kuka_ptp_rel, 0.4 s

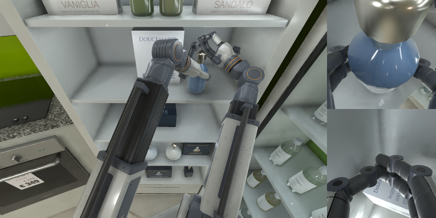R joints 47 120 34 92 -56 102, 543 -403 484, 92 23 31, 35 -14 -93, 0, tips 0 -1 141, 12 0 145, -12 0 145. L joints -46 125 165 15 -73 75, 468 -355 368, 35 -72 -60, -90 -44 0, 63, tips 0 42 145, 12 -37 146, -12 -40 146. Torso joints 681. Camera 39 -32 648, 69 -27 -67, -37 -93 0

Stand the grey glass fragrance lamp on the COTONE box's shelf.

R: SET_thumb({thumb_x 0.0, thumb_y -13.4, thumb_z 6.8})
R: SET_index({index_x 0.0, index_y 11.1, index_z 5.7})
R: SET_middle({middle_x 0.0, middle_y 11.2, middle_z 5.7})
L: PTP_REL {A1 -0.09, A2 -0.68, A3 -3.6, A4 -0.25, A5 0.50, A6 -0.29}
L: GRIP(47.8)
